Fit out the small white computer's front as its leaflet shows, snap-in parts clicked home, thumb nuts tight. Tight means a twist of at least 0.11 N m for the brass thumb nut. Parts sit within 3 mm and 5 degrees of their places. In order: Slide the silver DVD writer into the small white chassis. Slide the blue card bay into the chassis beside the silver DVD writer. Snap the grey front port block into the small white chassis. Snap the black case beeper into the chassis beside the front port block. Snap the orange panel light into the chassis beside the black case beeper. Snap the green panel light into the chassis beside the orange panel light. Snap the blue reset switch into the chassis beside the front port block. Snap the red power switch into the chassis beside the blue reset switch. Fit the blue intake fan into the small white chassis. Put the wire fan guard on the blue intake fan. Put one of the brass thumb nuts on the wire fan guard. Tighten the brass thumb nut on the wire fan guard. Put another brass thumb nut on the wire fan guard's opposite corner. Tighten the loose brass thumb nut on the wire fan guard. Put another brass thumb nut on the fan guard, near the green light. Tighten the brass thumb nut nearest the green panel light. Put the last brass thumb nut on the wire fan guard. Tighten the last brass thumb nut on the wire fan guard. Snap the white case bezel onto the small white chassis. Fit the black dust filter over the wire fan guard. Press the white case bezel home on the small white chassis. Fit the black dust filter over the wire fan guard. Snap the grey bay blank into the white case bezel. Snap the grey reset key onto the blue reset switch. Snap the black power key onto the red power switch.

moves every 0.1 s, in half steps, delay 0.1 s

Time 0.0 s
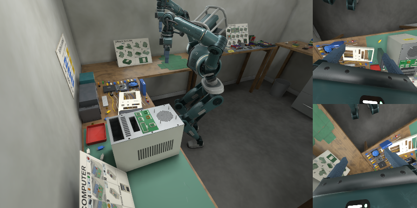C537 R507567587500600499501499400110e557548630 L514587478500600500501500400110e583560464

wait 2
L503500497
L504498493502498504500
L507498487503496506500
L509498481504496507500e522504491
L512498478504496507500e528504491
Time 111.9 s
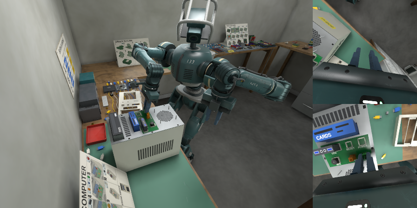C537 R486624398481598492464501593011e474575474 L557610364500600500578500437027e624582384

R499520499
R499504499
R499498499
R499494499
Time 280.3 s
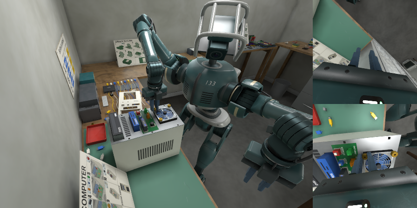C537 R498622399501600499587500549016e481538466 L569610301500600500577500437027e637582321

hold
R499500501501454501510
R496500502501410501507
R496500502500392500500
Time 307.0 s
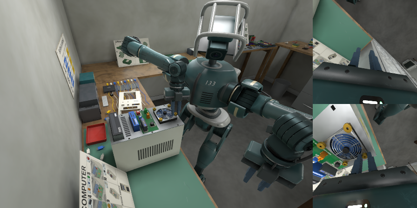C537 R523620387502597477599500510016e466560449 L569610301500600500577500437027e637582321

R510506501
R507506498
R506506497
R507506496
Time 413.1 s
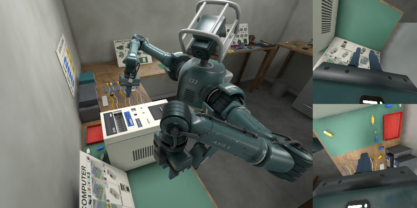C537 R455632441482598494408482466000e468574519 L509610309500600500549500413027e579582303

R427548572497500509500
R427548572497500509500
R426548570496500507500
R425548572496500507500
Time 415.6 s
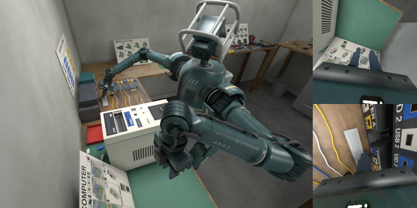C537 R393679503461591486414459468000e477600538 L509610309500600500549500413027e579582303

R501528499
R503522500
R510514501
R523512502
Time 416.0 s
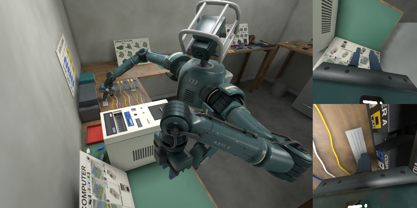C537 R393684503461591486415459468000e476602537 L509610309500600500549500413027e579582303

R530512503
R531510502
R527498503
R519484504e513488515
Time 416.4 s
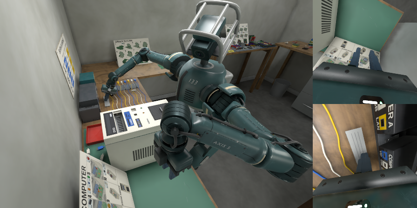C537 R398684502460591486415458468000e479601540 L509610309500600500549500413027e579582303

R506464503e512486511
R499454499e509488508
R499470499e509492505
R500490500e501496501
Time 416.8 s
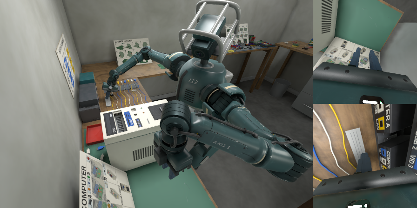C537 R400679503461591486415459468000e482599543 L509610309500600500549500413027e579582303

hold
R500500500
R500496500500500500540
R500480500503500494540
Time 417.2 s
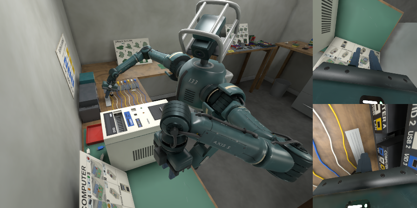C537 R400677503462591487414459468000e482599543 L509610309500600500549500413027e579582303

R501462501505502486540
R503452503512502467540
R507458504518500451537
R507482501518500451500
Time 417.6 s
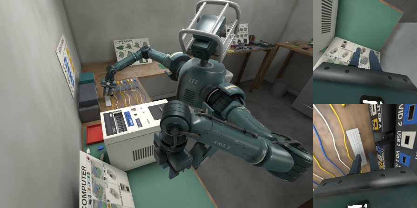C537 R400671504472596491410471468027e479597540 L509610309500600500549500413027e579582303

R507514498514500461500
R504538501509500478500
R501542501
R501528501
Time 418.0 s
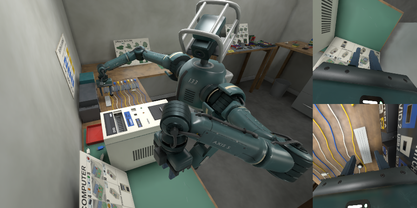C537 R402672503499600500406499466055e469596528 L509610309500600500549500413027e579582303

hold
R500502500
hold
R500506500
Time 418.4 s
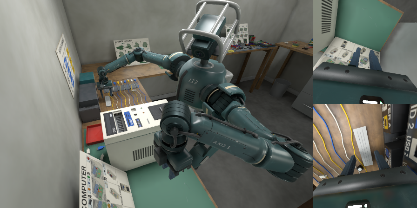C537 R402675503499600500406500466055e469597528 L509610309500600500549500413027e579582303

R500526500
R500550500499500499500
R500554500
R500544500500500500500
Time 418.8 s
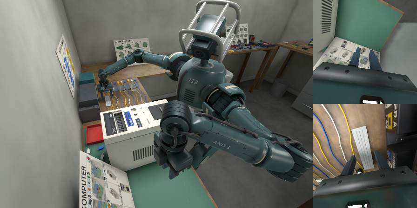C537 R402682504500600500406500466055e468600527 L509610309500600500549500413027e579582303

R500524500
R500510500e498496496
hold
R499498499500500500473
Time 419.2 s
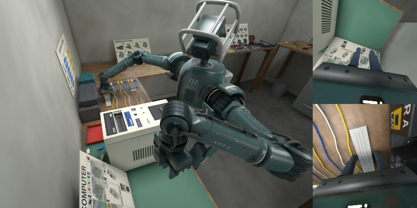C537 R402687504500600500406500466055e467602525 L509610309500600500549500413027e579582303

hold
R500500500
hold
hold
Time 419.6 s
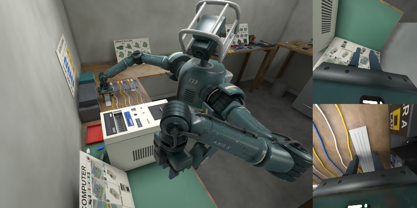C537 R402687503500600500406500466038e467602525 L509610309500600500549500413027e579582303

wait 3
R500466500
R500430500
R501400496
R507394487
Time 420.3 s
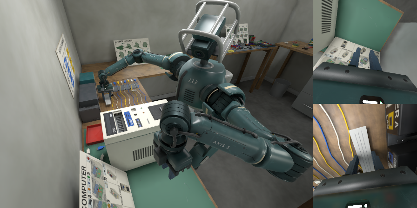C537 R402680503500600500406500466038e468599526 L509610309500600500549500413027e579582303

R514398467
R524410445
R533426427
R538438415e497468489
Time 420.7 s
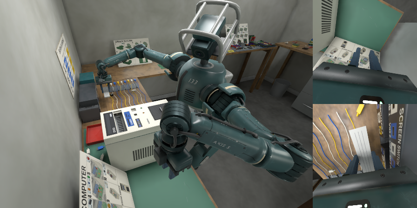C537 R405659497500600500406500466038e471591530 L509610309500600500549500413027e579582303

R541446409e492470482
R541446407e491468475
R541448409
R541446409
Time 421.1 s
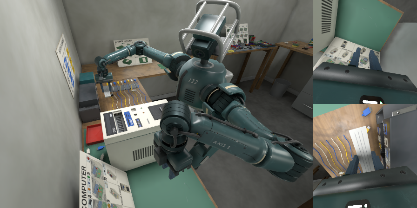C537 R413647479500600500406500466038e470585526 L509610309501600500549500413027e579582303

R541446407
R539446408
R542446408e487464449
R541446409e490462447
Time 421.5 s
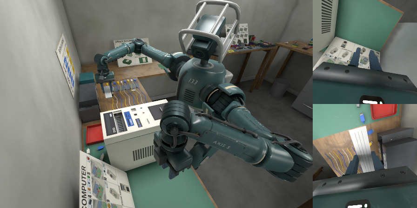C537 R421636460500600500406500466038e467579518 L509610309500600500549500413027e579582303

R541448409e490464441
R539448408e491466437
R539448408
R541448407
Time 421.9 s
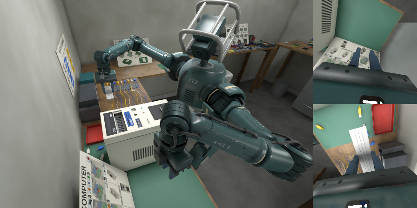C537 R429625441500600500406500466038e464571506 L509610309500600500549500413027e579582303

R542454405
R543460404
R545468402
R543474401e511478412
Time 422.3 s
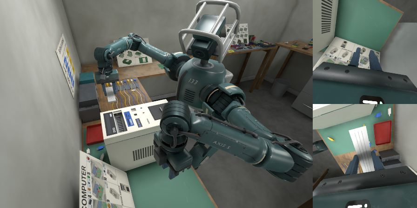C537 R438615421500600500406500466038e464565490 L509610309500600500549500413027e579582303

R543482398
R545488397
R547496397
R546498398
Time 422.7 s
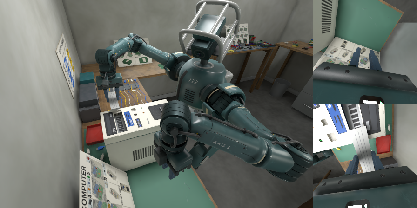C537 R447611400500600500406500466038e467562471 L509610309500600500549500413027e579582303

R545500399
R541504407
R529516434
R516528463
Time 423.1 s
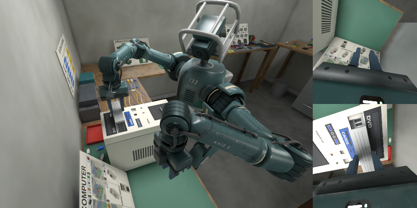C537 R456610379500600501406500466038e473565451 L509610309500600500549500413027e579582303

R504522487
hold
hold
hold
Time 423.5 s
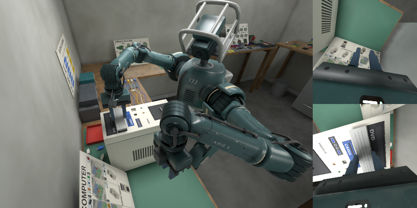C537 R458614374500600500406500466038e474567447 L509610309500600500549500413027e579582303

R500510500
R501518501
R500522503
R499518501499498501500
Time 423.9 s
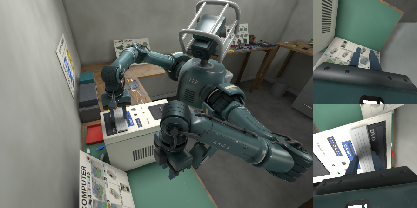C537 R458617374500600500406500466038e474567447 L509610309500600500549500413027e579582303

R500512500
R500504500500500500500
hold
hold
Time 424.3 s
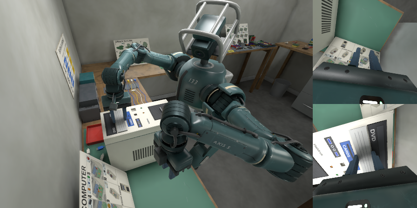C537 R458618374500600500406500465038e473568448 L509610309500600500549500413027e579582303

R501502499500500500510
R501502499500500500508
hold
hold
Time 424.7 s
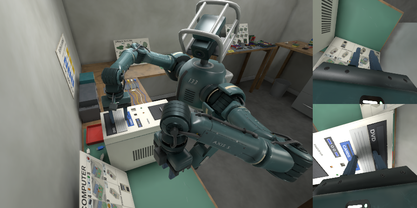C537 R458618374500600500406500465046e473568448 L509610309500600500549500413027e579582303

R500502500
R500492500
R500482500501500501468
R500484500
hold
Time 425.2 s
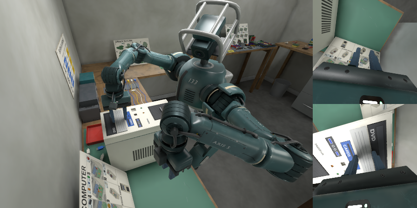C537 R458617374500600500406500465037e474568447 L509610309500600500549500413027e579582303

hold
hold
R500498500
R500500500
R500508500
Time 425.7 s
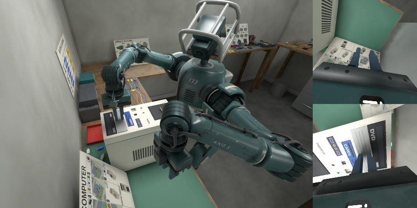C537 R458616374499600500406499465014e474567447 L509610309500600500549500413027e579582303

R500518500e499500504
R500522500
R499520501
R499530501
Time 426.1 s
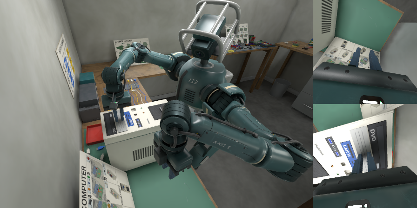C537 R458617374499600500406499465013e474567447 L509610309500600500549500413027e579582303

R499536501
R499536501
R499534501
R499522501
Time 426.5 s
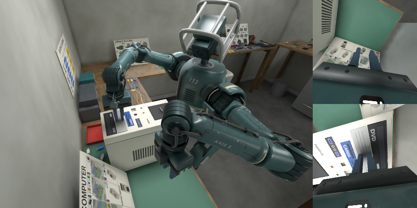C537 R458618374499600499406499466013e473567448 L510610309500600500549500413027e579582303

R500508500
R500496500
R499490501
R500488500
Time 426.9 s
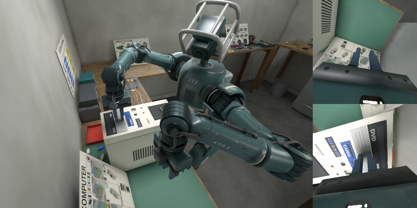C537 R458617374500600500406500465014e474567447 L509610309500600500549500413027e579582303

hold
hold
hold
R495480509500500500515
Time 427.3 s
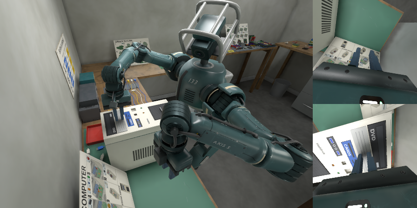C537 R458616374499600500406499465014e474567447 L509610309500600500549500413027e579582303

R487462523500502500500
R472468550499506499500
R459490576500508500500
R449506592500510500500
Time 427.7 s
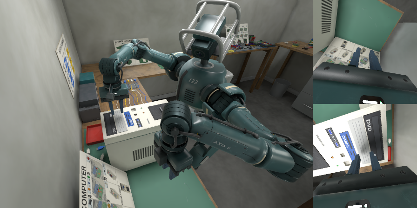C537 R454611382500600500405500468029e473564452 L509610309500600500549500413027e579582303

R449516595500510500500
R451534591500512500500e473506587
R453550585501512499500e477512577
R457564578501512499500
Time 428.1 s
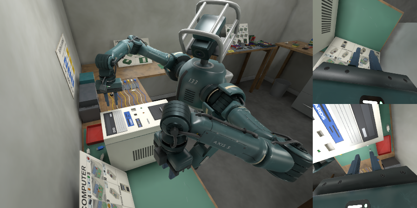C537 R444616401499600499403499475029e466564470 L509610309500600500549500413027e579582303

R461576571500510500500
R465584563500510500500
R468588561500510500500
R472592550500510500500
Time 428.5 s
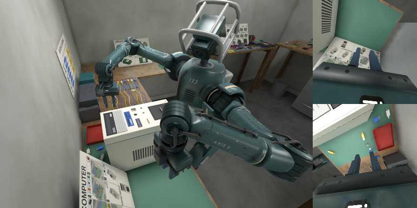C537 R436632415500600500401499483029e462570484 L509610309500600500549500413027e579582303

R479598540500508500500
R484604529e488542510
R491608519e489542500
R495606509
